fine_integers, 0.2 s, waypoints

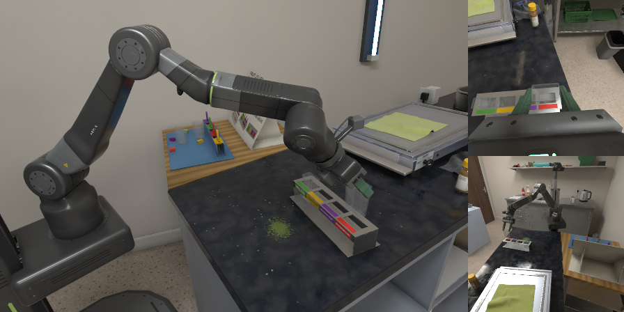R 574 -588 974, 60 -24 -76, -35 -94 2, 53. Base. Camera 4 -862 1366, 55 70 -45, 76 -64 -8
57406,-58813,97437,27764,-4976,10212,5340,0,0,0

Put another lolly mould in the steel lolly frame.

57550,-58938,95835,27903,-4911,10174,4335,5,2,-1
